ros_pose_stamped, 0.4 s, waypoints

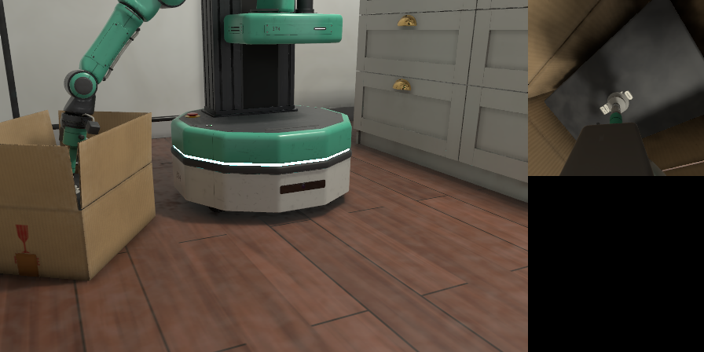R 148 -588 116, 5 -21 -98, -41 89 -21, 40. Camera 1374 -609 508, -87 39 -29, 41 91 0
pose: {position: {x: 0.1483, y: -0.5876, z: 0.1164}, orientation: {x: -0.209, y: 0.972, z: -0.109, w: 0.001}}
gripper: {position: 0.0400}

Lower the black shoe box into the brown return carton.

pose: {position: {x: 0.1487, y: -0.5861, z: 0.1475}, orientation: {x: -0.209, y: 0.971, z: -0.116, w: 0.004}}
